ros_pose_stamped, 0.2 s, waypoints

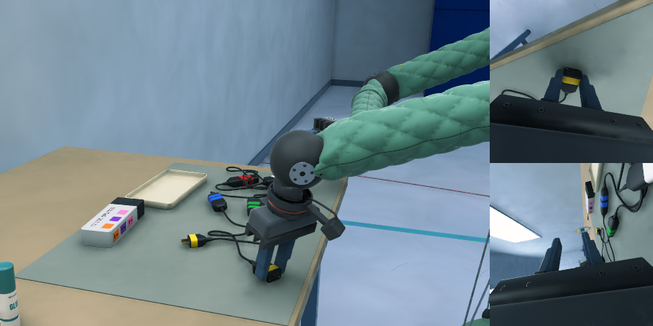R 674 549 119, 66 75 0, 0 0 -100, 36. L 601 942 19, 22 -14 -97, 53 85 0, 29. Camera 370 1745 458, 31 -90 -29, -94 -34 2
right_pose: {position: {x: 0.6744, y: 0.5490, z: 0.1187}, orientation: {x: -0.662, y: 0.249, z: -0.249, w: 0.662}}
right_gripper: {position: 0.0359}
left_pose: {position: {x: 0.6009, y: 0.9422, z: 0.0194}, orientation: {x: 0.272, y: 0.953, z: -0.037, w: 0.125}}
left_gripper: {position: 0.0293}

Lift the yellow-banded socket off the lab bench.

right_pose: {position: {x: 0.6747, y: 0.5492, z: 0.1185}, orientation: {x: -0.662, y: 0.248, z: -0.249, w: 0.662}}
left_pose: {position: {x: 0.6021, y: 0.9393, z: 0.0267}, orientation: {x: 0.272, y: 0.953, z: -0.037, w: 0.125}}
left_gripper: {position: 0.0003}
